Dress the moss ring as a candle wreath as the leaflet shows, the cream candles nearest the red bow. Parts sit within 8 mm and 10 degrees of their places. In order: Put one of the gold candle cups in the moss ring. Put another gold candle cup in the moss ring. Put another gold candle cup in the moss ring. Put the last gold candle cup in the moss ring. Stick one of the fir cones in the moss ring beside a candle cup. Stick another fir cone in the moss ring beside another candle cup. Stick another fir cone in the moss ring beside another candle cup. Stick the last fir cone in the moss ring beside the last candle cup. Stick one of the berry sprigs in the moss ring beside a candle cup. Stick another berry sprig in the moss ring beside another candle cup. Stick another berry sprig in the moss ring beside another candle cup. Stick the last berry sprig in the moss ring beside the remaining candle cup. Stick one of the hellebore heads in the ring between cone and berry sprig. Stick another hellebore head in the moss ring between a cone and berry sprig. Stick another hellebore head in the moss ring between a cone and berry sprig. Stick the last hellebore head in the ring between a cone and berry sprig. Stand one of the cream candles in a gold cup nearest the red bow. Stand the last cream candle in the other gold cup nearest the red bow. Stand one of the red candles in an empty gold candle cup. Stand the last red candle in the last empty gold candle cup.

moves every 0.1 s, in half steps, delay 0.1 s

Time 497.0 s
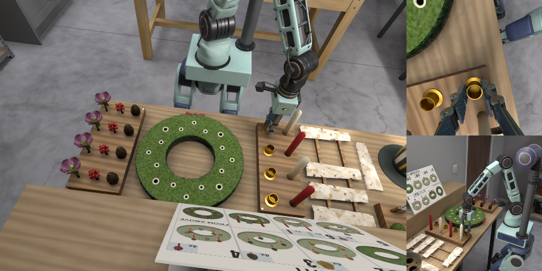C556 R573672375500600500511500599029e535540424

hold
R500492500500500500493e498490499
R502476501500500500504e498476499
R500460500e496462502
R500450500e496456507
R500450500e496456507
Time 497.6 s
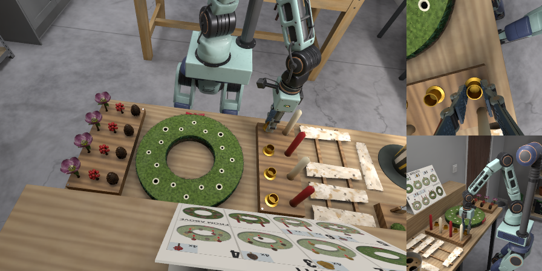C556 R573665375500600500511500599029e535533425

R500456500e499458502
R501458498e500458500
R501460498e500458500
R500462500e500460500
R500472500e503464495
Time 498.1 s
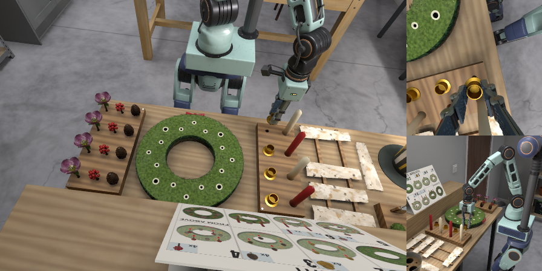C556 R573653375500600500511500599029e535521425

R500486500e505476491
hold
hold
hold
hold
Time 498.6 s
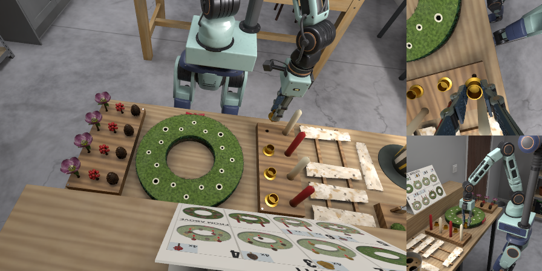C556 R573650375500600500511500599029e535519424

R475490499
R446484497
R419486497
R398494497
R392500495
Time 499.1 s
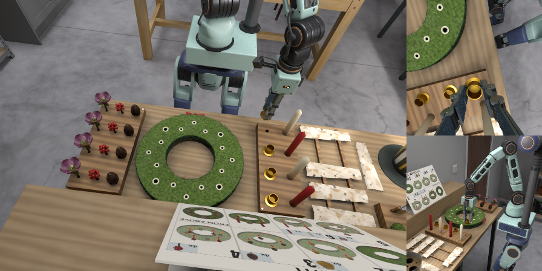C556 R559648375500600500511500599029e529516430

R390502494500498500500
R392506495
R389508496
R392508495
R390510494
